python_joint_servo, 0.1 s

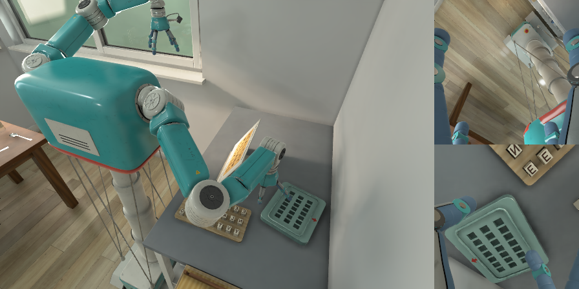R joints -52 49 43 118 67 -91 -15, 83 -607 204, -1 0 -100, 100 0 -1, 71, tips 0 -46 123, 96 0 109, 0 38 123, -96 0 109. L joints 115 24 -68 70 -67 104 -16, 418 -16 567, 0 0 -100, 0 -100 0, 126, tips 0 73 123, 73 0 123, 0 -73 123, -73 0 123. Torso joints 673. Base. Camera -476 -656 894, 70 30 -65, 39 -92 0
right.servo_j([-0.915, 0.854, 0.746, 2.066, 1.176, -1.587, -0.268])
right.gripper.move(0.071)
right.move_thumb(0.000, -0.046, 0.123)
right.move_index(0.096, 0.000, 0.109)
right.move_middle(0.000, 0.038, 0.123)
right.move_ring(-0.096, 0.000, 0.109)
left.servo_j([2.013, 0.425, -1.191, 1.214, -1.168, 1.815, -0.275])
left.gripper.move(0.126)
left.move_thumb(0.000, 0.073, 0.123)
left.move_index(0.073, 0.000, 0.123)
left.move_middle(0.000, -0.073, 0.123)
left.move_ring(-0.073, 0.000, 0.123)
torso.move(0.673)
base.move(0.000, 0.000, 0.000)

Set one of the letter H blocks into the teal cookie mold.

right.servo_j([-0.938, 0.788, 0.698, 2.118, 1.115, -1.557, -0.260])
right.gripper.move(0.052)
right.move_thumb(0.000, -0.037, 0.123)
right.move_middle(0.000, 0.026, 0.123)
left.servo_j([2.014, 0.425, -1.190, 1.212, -1.168, 1.816, -0.275])
